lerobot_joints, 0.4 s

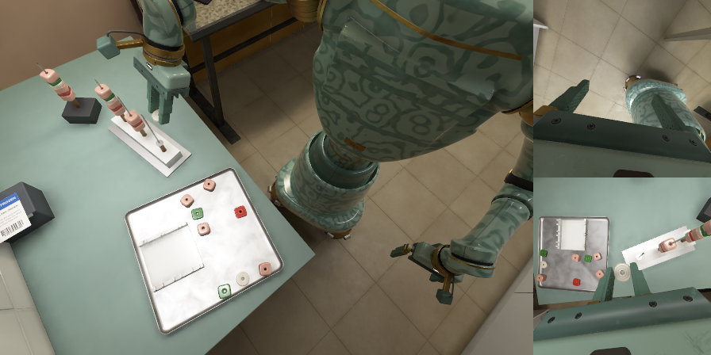R joints 69 89 -47 135 106 -101 -89, 432 -388 975, 42 -10 -90, -24 -97 0, 29. L joints -9 34 -4 125 71 -120 62, 305 322 674, 0 0 -100, 0 -100 0, 110. Torso joints 246. Base. Camera 606 -28 1413, -37 -19 -91, -54 84 5
{"right_j1.pos": 68.5, "right_j2.pos": 89.0, "right_j3.pos": -47.5, "right_j4.pos": 135.0, "right_j5.pos": 105.6, "right_j6.pos": -101.1, "right_j7.pos": -88.5, "right_grip.pos": 26, "left_j1.pos": -8.5, "left_j2.pos": 33.8, "left_j3.pos": -3.7, "left_j4.pos": 124.5, "left_j5.pos": 71.2, "left_j6.pos": -120.3, "left_j7.pos": 62.3, "left_grip.pos": 100, "t1.pos": 246.4, "forward.pos": 0.0, "left.pos": 0.0, "turn_left.pos": 0.0}

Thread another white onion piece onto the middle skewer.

{"right_j1.pos": 67.3, "right_j2.pos": 104.5, "right_j3.pos": -52.4, "right_j4.pos": 127.5, "right_j5.pos": 106.7, "right_j6.pos": -78.2, "right_j7.pos": -123.5, "right_grip.pos": 22, "left_j1.pos": -8.5, "left_j2.pos": 33.8, "left_j3.pos": -3.7, "left_j4.pos": 124.5, "left_j5.pos": 71.2, "left_j6.pos": -120.3, "left_j7.pos": 62.3, "left_grip.pos": 100, "t1.pos": 246.3, "forward.pos": 0.0, "left.pos": 0.0, "turn_left.pos": 0.0}
